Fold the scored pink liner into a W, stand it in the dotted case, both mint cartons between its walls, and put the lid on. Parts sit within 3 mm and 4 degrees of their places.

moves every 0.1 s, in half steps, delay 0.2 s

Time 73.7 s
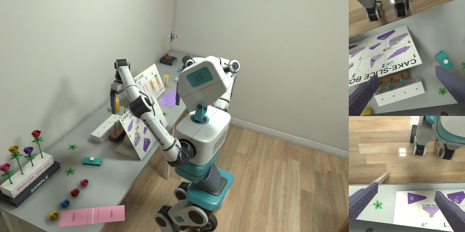C535 R536723614500600500447500415128e608667635 L447715565500600500447500415128e478666499

hold
R500496500 L500496500
R500486500e500486500 L500486500e500486500
R500472500e500470500 L500472500e500470500
R500460500e500460500 L500460500e500460500
R500452500e499458498 L500452500e502458504
R500450500e499458498 L500452500e502460504
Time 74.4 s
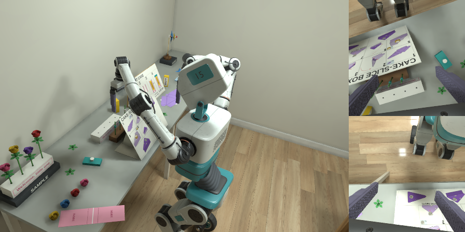C535 R536716614500600500447500415128e608661634 L447708565500600500447500415128e478661499

R500456500e500460500 L500456500e501460502
R500462500e500460500 L500460500e500460500
R500462500e500460500 L500462500e499460498
R500462500e500460500 L500462500e499460498
R500460500e500460500 L500460500e500460500
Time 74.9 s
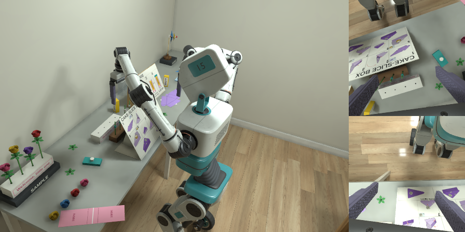C535 R536705614500600500447500415128e608650634 L447697565500600500447500415128e479650500

R500462500e500460500 L500462500e500460500
R500460500e500460500 L500460500e500460500
R500460500e500460500 L500460500e500460500
R500462500e500460500 L500462500e499460498
R500470500e501462502 L500470500e498460496
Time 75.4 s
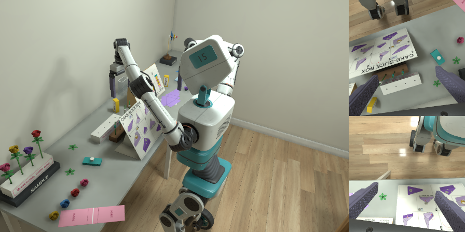C535 R536694614500600500447500415128e608639634 L447686565500600500447500415128e479639500

R500482500e502474504 L500482500e498472495
hold
hold
hold
hold
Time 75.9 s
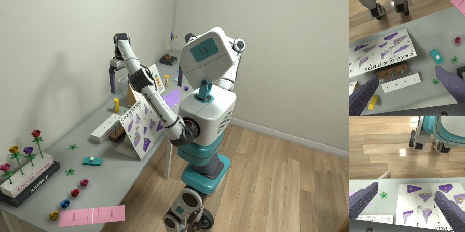C535 R536690614500600500447500415128e608633635 L447682565500600500447500415128e478633499

hold
L500500500 B507500491
B520500475
L498502505 B534499458
R496504506 L495504509 B544498446
B549497440
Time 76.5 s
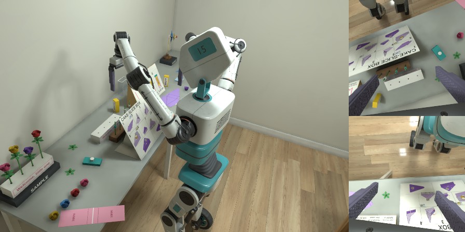C535 R536689622500600500440500420128e609633636 L442681581500600500440500420128e470633510

B548497440
B542498446
R502498499 B532499459
B518499477
B506499496
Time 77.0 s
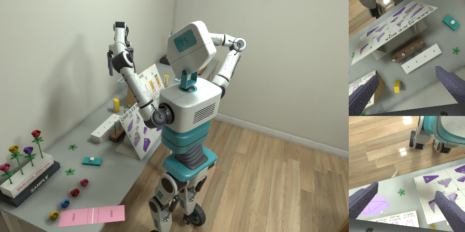C535 R537690641500600500426500433128e612633640 L437682620500600499426500433128e450633546

R500498494 L502496493 B502500514
B506501529
L493502498 B512501543
B517501554
B520501563
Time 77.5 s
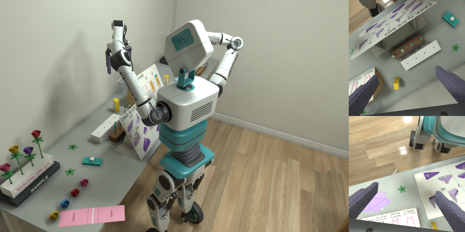C535 R528690642500600500431500428128e602633647 L430681613500600500431500428128e447633542

R499498498 B521501569
L499500498 B521501570
L499500498 B521501568
R500500500 B519501562
B516501553
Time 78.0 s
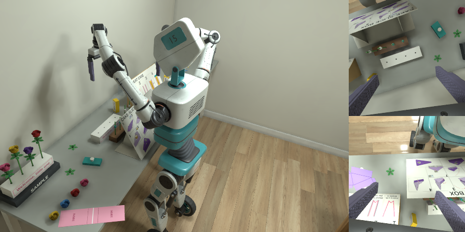C535 R493690642500600500453500411128e566633666 L407682586500600500453500411128e443633524

B512500541
L502498501 B507500527
B503500511
R505500503 L503500503
hold
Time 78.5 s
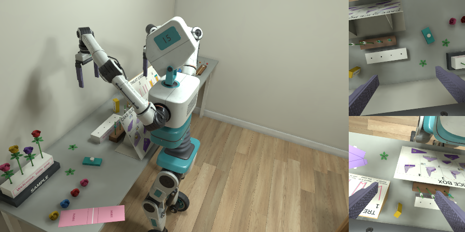C535 R480690639500600500464500407128e546633672 L400682574500600500463500407128e443633515

L500500502
hold
R500500498
hold
hold
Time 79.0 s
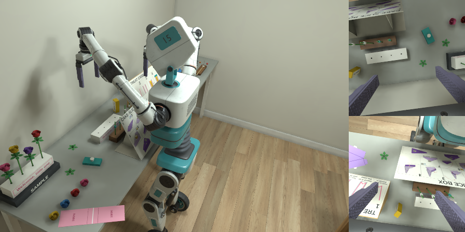C535 R480690639500600500463500407128e547633672 L401682575500600500463500407128e443633516

hold
R499498502500502500500
R499496511500508502500
R496492524499518506500
R495488538499528511500
R494484551499538515500
R495480563498546517500
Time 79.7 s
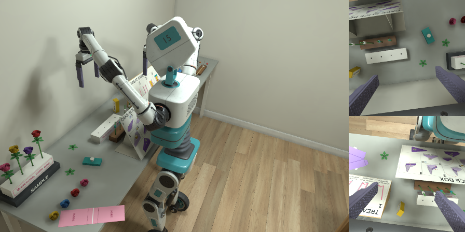C535 R479688643497600500454498411128e550635673 L401682575500600500463500407128e443633516

R498478575494554518500e548528511
R503480586492562518500e552534512
R507482595489570521500e552544518
R513488602485574522500e552552520
R516498607481578521500
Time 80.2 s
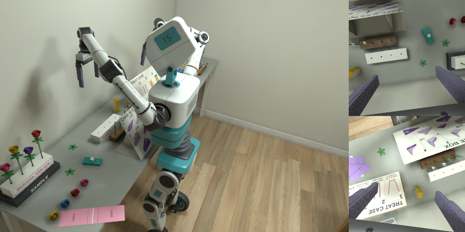C535 R479682665478597500415480451128e563644678 L401682575500600500463500407128e443633516

R519508609476580520500
R518520607473582517500
R515532603468582514500
R507544597466580513500
R499556587464576511500e498580527
